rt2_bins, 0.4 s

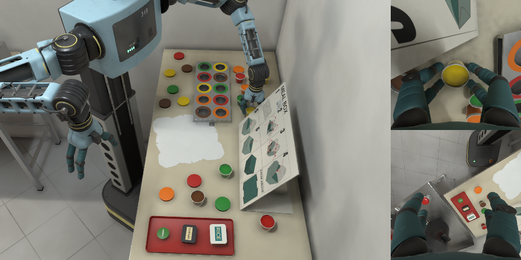R 269 -393 373, 0 0 -100, 0 100 0, 112, tips 19 -66 131, 19 66 131, -19 66 131, -19 -66 131. L 442 314 37, 0 1 -100, -96 -28 0, 42, tips 19 29 131, 19 -30 131, -19 -30 131, -19 29 131. Base. Camera 809 -693 1134, -36 54 -76, 83 56 0

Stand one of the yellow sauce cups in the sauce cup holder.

0 128 128 128 128 128 128 0 128 128 128 128 128 128 128 128 128 128 128 128 128 128 128 128 128 128 209 128 124 128 128 134 126 128 134 126 128 122 126 128 128 128
